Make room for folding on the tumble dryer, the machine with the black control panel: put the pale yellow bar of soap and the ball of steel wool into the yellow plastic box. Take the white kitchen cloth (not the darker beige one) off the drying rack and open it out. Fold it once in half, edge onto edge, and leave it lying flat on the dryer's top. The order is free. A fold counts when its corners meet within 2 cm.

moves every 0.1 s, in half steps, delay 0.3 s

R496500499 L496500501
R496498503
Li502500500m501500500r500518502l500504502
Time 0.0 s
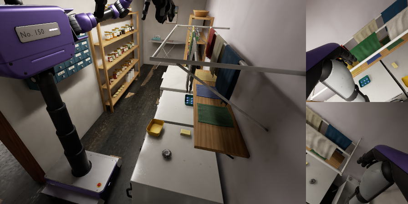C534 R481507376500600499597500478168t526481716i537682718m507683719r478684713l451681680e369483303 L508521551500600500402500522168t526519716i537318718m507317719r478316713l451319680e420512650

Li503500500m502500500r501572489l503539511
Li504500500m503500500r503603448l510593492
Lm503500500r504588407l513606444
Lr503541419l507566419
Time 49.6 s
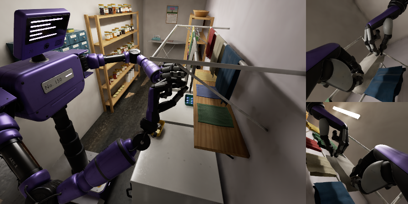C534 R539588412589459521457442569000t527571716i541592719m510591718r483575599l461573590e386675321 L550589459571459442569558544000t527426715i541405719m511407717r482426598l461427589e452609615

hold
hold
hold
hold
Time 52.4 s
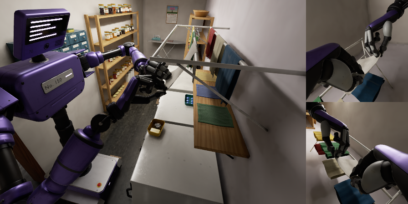C534 R512596414597513519498422562000t527572716i541592719m510591718r482575598l461573589e371677306 L523596461575510434534579551000t527426715i542406719m511407718r482425598l461427589e436598639

R439510490505494537500 L435508489512508532500
R439512488505494537500 L437512488514508534500
R442510484505494537500 L437508486512508532500i497509497
R441510486505494539500 L437510486512508532500e497440477
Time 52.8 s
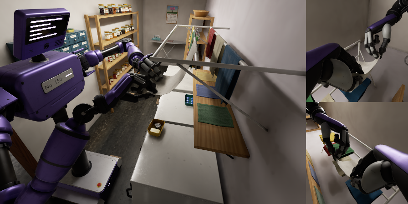C534 R498599414590537522518421558000t527572716i541592719m510591718r482575598l461573589e369671301 L509600460565533432517581556000t527426715i542406719m511407718r482425598l461427589e429590644

R443510486505492539500 L441512486514508532500e497436473
R444512485505492539500 L442512484514508534500e500440470
R444512483505494539500 L441512486514508534500m500508497e500442466
R444512485505494539500 L441514486512508532500e500444466
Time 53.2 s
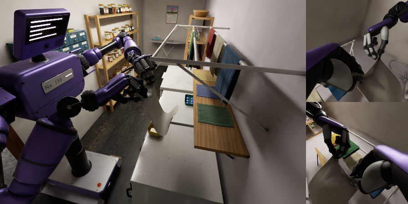C534 R485604411576559528537425555000t527572716i541592719m510591718r482575598l461573589e365659291 L496604457550553432500579562000t527426715i541406719m511408718r482425598l461427589e425576644

R449508487505494535500 L449512489512506528500e505452464
R459508489504496529500 L457510490511504524500t501484494i498510496e511466465
R473506492503498523500 L469506492508504517500e514480472
R482502496500498514500 L478504495505504509500e517492476
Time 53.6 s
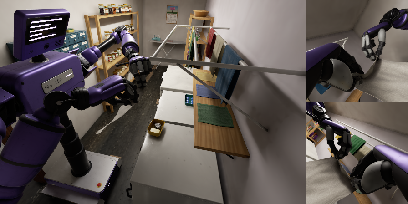C534 R472609408556575535554435554000t527572716i541592719m510591718r482575598l461573589e361649284 L483609454530569434485572568000t527426715i541406719m511408718r482425598l461427589e421562641

R490498499499498508500 L490500499503502504500e521502481
Le524514487
hold
hold
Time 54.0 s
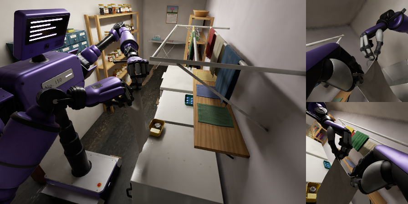C534 R466611406544582537561442554000t527572716i541592719m510591718r482575598l461573589e359645282 L476611453520575437480566572000t527426715i541406719m511408718r482425598l461427589e419555637

hold
L494498501
hold
hold
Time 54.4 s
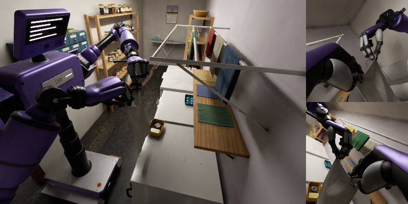C534 R466611406544582537562443554000t527572716i541592719m510591718r482575598l461573589e360644281 L477611453520575437479566572000t527426715i541406719m511408718r482425598l461427589e419554637

R498498502
hold
hold
hold
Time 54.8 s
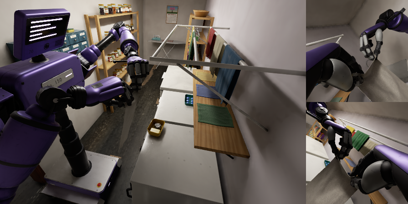C534 R466611406544582537561443554000t527572716i541592719m510591718r482575598l461573589e360644282 L476611453520575437479566572000t527426715i541406719m511408718r482425598l461427589e418554637

hold
hold
hold
hold
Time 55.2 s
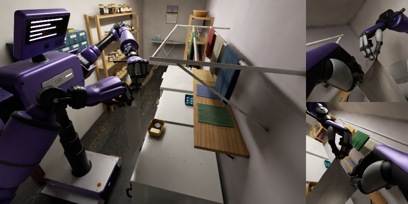C534 R466611406544582537561443554000t527572716i541592719m510591718r482575598l461573589e360644282 L476611453520575437479566572000t527426715i541406719m511408718r482425598l461427589e418554637

hold
hold
hold
hold
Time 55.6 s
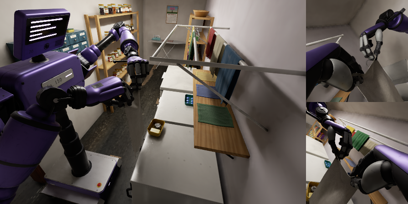C534 R466611406544582537561443554000t527572716i541592719m510591718r482575598l461573589e360644282 L476611453520575437479566572000t527426715i541406719m511408718r482425598l461427589e418554637

hold
hold
hold
hold
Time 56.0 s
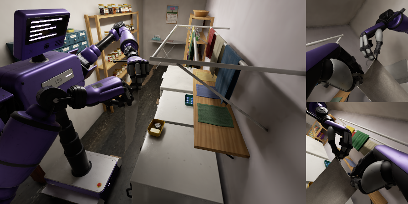C534 R466611406544582537561443554000t527572716i541592719m510591718r482575598l461573589e360644282 L476611453520575437479566572000t527426715i541406719m511408718r482425598l461427589e418554637

hold
hold
hold
hold
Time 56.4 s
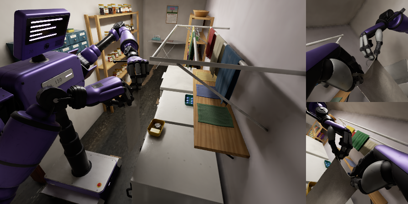C534 R466611406544582537561443554000t527572716i541592719m510591718r482575598l461573589e360644282 L476611453520575437479566572000t527426715i541406719m511408718r482425598l461427589e418554637

hold
hold
hold
hold
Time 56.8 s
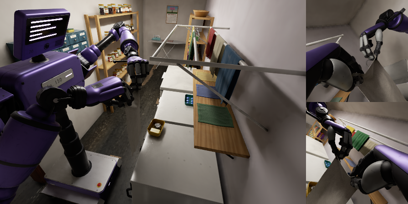C534 R466611406544582537561443554000t527572716i541592719m510591718r482575598l461573589e360644282 L476611453520575437479566572000t527426715i541406719m511408718r482425598l461427589e418554637

hold
hold
hold
hold
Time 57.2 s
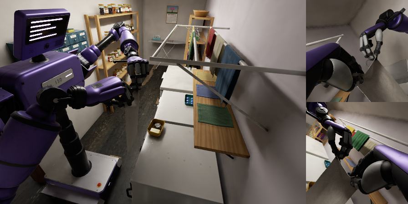C534 R466611406544582537561443554000t527572716i541592719m510591718r482575598l461573589e360644282 L476611453520575437479566572000t527426715i541406719m511408718r482425598l461427589e418554637

hold
hold
hold
hold
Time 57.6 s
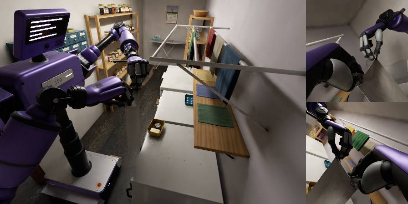C534 R466611406544582537561443554000t527572716i541592719m510591718r482575598l461573589e360644282 L476611453520575437479566572000t527426715i541406719m511408718r482425598l461427589e418554637

hold
hold
hold
hold
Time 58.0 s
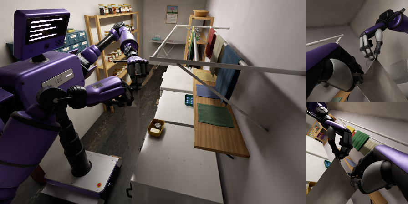C534 R466611406544582537561443554000t527572716i541592719m510591718r482575598l461573589e360644282 L476611453520575437479566572000t527426715i541406719m511408718r482425598l461427589e418554637

hold
hold
hold
hold
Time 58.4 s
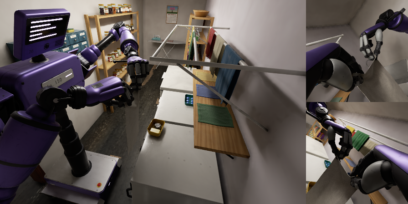C534 R466611406544582537561443554000t527572716i541592719m510591718r482575598l461573589e360644282 L476611453520575437479566572000t527426715i541406719m511408718r482425598l461427589e418554637

hold
hold
hold
hold
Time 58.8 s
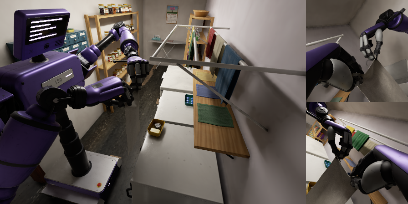C534 R466611406544582537561443554000t527572716i541592719m510591718r482575598l461573589e360644282 L476611453520575437479566572000t527426715i541406719m511408718r482425598l461427589e418554637

hold
hold
hold
hold
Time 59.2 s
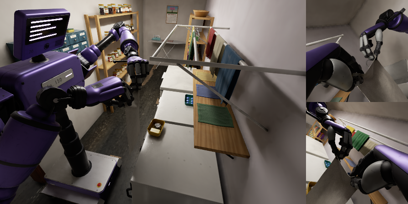C534 R466611406544582537561443554000t527572716i541592719m510591718r482575598l461573589e360644282 L476611453520575437479566572000t527426715i541406719m511408718r482425598l461427589e418554637

hold
hold
hold
hold
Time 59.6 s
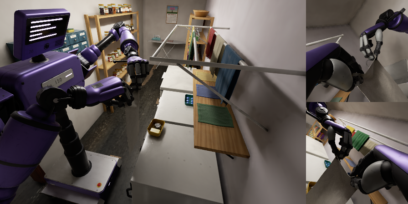C534 R466611406544582537561443554000t527572716i541592719m510591718r482575598l461573589e360644282 L476611453520575437479566572000t527426715i541406719m511408718r482425598l461427589e418554637

hold
hold
hold
hold
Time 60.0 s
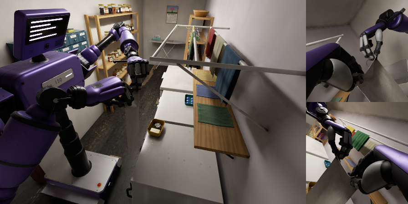C534 R466611406544582537561443554000t527572716i541592719m510591718r482575598l461573589e360644282 L476611453520575437479566572000t527426715i541406719m511408718r482425598l461427589e418554637

hold
hold
R501506494500502500500 L501506492502498500500
R506518487500506500500 L506518483502494500500
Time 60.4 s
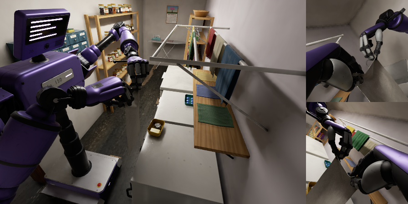C534 R466611406544582537561443554000t527572716i541592719m510591718r482575598l461573589e360644282 L476611453520575437479566572000t527426715i541406719m511408718r482425598l461427589e418554637

R514536472502510500500 L512534467504490503500e542488443
R519550460502512500500 L520548458506488503500e549478422
R529564451502514500500 L527560447508484503500e554466396
R533568448500516500500 L532566440508482503500e556464380
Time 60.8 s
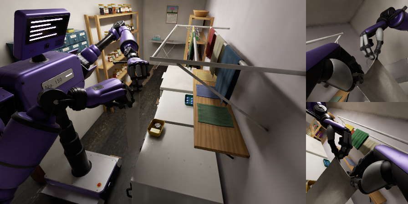C534 R467613405544582536563443553000t527572716i541592719m510591718r482575598l461573589e359645281 L477613451521576438478565572000t527426715i541406719m511408718r482425598l461427589e419551634

R539566451500516500500 L538564444508484503500e554476382
R546558458500514498500 L544554455506486501500e550492396
R553546469500510498500 L553542469504488499500
R557536479 L557534477503490496500
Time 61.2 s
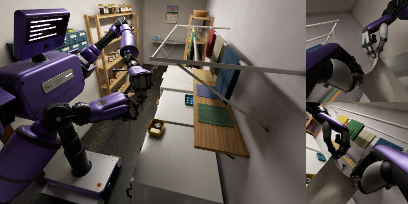C534 R474627394548582531569443545000t527572716i541592719m510591718r482575598l461573589e349651279 L485628439524580445466560572000t527426715i541406719m511408718r482425598l461427589e426542616

R563526482500504498500 L563526482501492496500
R565526484 L565524484501492496500e548542456
R562530486500504498500 L564528486e550550460
R562536486 L562536486499496496500
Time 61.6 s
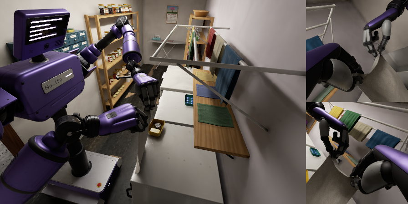C534 R486637387550582529571442541000t527572716i541592719m510591718r482575598l461573589e347657280 L497637432527582449461557572000t527426715i541406719m511408718r482425598l461427589e433540600

R562546486501504496500 L562550488497494496500
R562560488501504494500 L564562490495494495500
R560572488501506494500 L562574490493496495500e572632491
R560580488 L560580490491498495500e571650493
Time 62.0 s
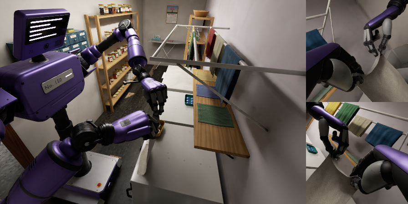C534 R501645383550582529572443540000t527572716i541592719m510591718r482575598l461573589e353660284 L511645429529582451459557571000t527426715i541406719m511408718r482425598l461427589e440546593

R560582488503506494500 L558584489489498494500e565658496
R558582487 L560584490489498494500
R556580487 L558582489490498497500
R558578487501506496500 L560580492490498497500
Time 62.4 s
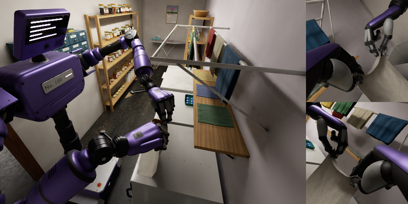C534 R514661380551581528572442538000t527572716i541592719m510591718r482575598l461573589e356667289 L525661426531580449459560569000t527426715i541406719m511408718r482425598l461427589e451565591

R560578488 L562578492490496497500e530666488
R562576488501506496500 L566578490e521664479
R566572487499508496500 L567572485e517656464
R571570485499508496500 L571570485496494497500e510650455
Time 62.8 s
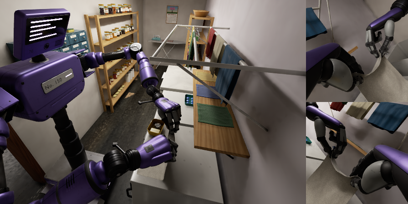C534 R527679377552580528572440536000t527572716i541592719m510591718r482575598l461573589e358674294 L538679423532578446460563567000t527426715i541406719m511408718r482425598l461427589e459591590

R573568485499508496500 L571568485498494498500e503652448
R573566485501508496500 L571566485500494498500
R573564485501510496500 L573562483
R573566485499510496500 L573562485501492496500
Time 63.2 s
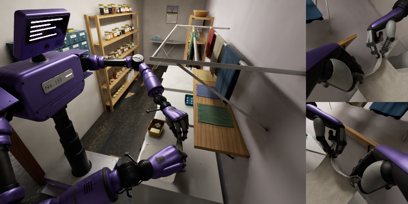C534 R543696374554580527572440534000t527572716i541592719m510591718r482575598l461573589e365678302 L553695419532578446459563566000t527426715i541406719m511408718r482425598l461427589e463615585

R571564485499510496500 L576568492501490496500
R567558485 L572562491498490498500
R546546490 L545556498500490498500
R523524497497506496500 L518532500499492496500
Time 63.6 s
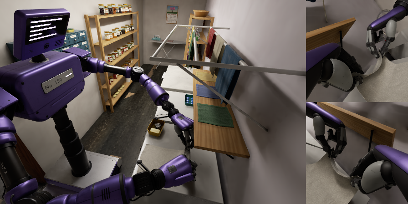C534 R559711371555580526573439531000t527572716i541592719m510591718r482575598l461573589e375679311 L570709415531580449458560568000t527426715i541406719m511408718r482425598l461427589e462640573

R485494506496504497500 L481496506499496494500
R454466514496502497500 L450470512499500494500
R429450517496498499500 L429446517499502494500
R415444521498494502500e468490455 L413438517503506496500
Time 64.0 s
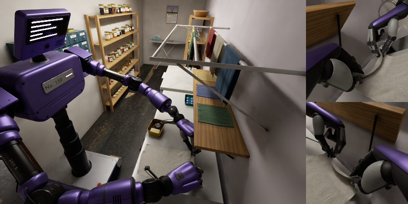C534 R568721368555579525574439530000t527572716i541592719m510591718r482575598l461573589e382681321 L579720414530581450456558568000t528426715i541406719m511408718r482425598l461427589e457657558

R411448521499490504500 L409438516504510501500
R408458522499488506500 L406448512
R406480526499488508500 L406472512507508505500
R406498526499488508500 L404492512507508505500
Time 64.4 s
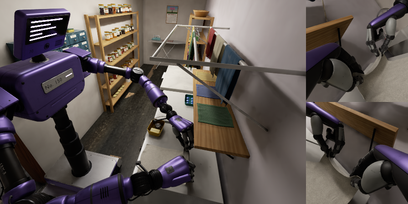C534 R555713371556579523573439531000t527572716i541592719m510591718r482575598l461573589e372680310 L566713417533579448458561567000t527426715i541406719m511408718r482425598l461427589e461643575

R406520526499486508500 L402514511509506507500
R408534526501486510500 L403532514511504508500
R416540523501488510500 L412532511509504507500e502472484
R427534519499488508500 L424532512509504507500e502482482
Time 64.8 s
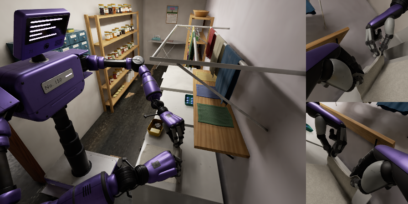C534 R533708375553581525572442538000t527572716i541592719m510591718r482575598l461573589e360681300 L544709423531580449459560569000t528426715i541406719m511408718r482425598l461427589e463618583

R445524517499490508500 L446522509509502505500e504502486
R464516511e509496495 L463516505e503522494
R481512508e518492502 L480510501e503526496
Re521486507
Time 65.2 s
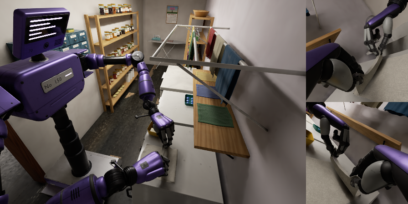C534 R518715379549583527571444542000t527572716i541592719m510591718r482575598l461573589e348682295 L529715426530582452457557571000t528426715i541406719m511408718r482425598l461427589e463608583

hold
R498498502500498502500
hold
hold
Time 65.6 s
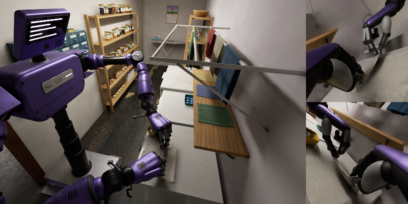C534 R513718381546584528572446544000t527572716i541592719m510591718r482575598l461573589e346681293 L524718427528584454457554572000t528426715i541406719m511408718r482425598l461427589e463608584

hold
hold
L498496500
hold
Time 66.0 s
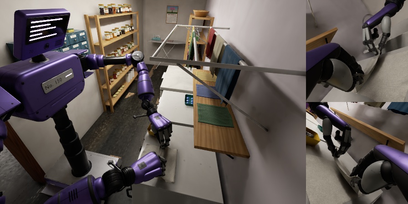C534 R513718381545585528572447545000t527572716i541592719m510591718r482575598l461573589e346681292 L524718427528585454457553573000t528426715i541406719m511408718r482425598l461427589e462608584

hold
hold
hold
R490500503500500502500 L492498501502500502500
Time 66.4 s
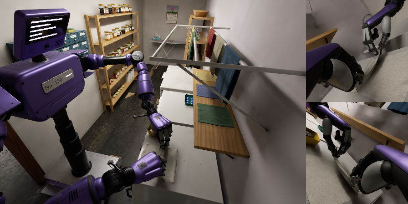C534 R513718381545585528572447545000t527572716i541592719m510591718r482575598l461573589e346681292 L524718427528585454457553573000t528426715i541406719m511408718r482425598l461427589e462607584

R481500506 L484500502
R468502510497500506500 L473502503506500503500
R458506513495502507500 L465506505510500503500
R450510516493502509500 L459506507509500505500
